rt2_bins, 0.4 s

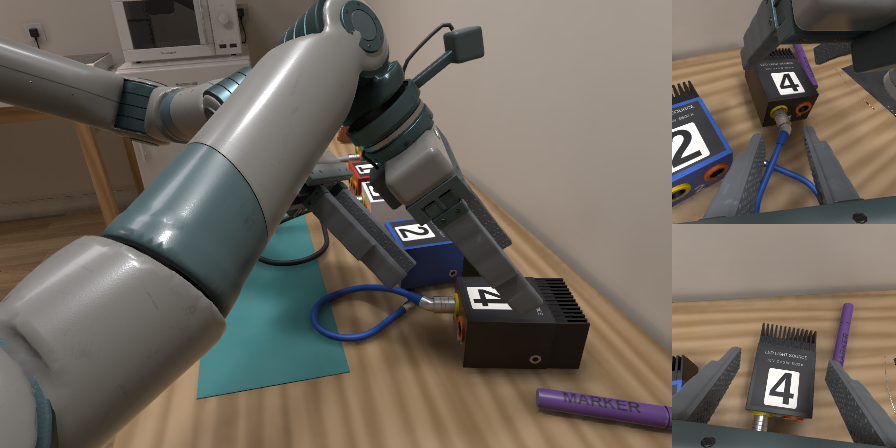R 831 -129 95, 60 -16 -79, -25 -97 0, 93. L 739 -63 67, 55 -58 -60, -48 -81 33, 42. Camera 609 -478 353, 14 87 -47, 98 -18 -5

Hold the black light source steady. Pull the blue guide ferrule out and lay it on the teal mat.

0 136 124 106 128 128 126 70 142 114 114 128 128 126 171
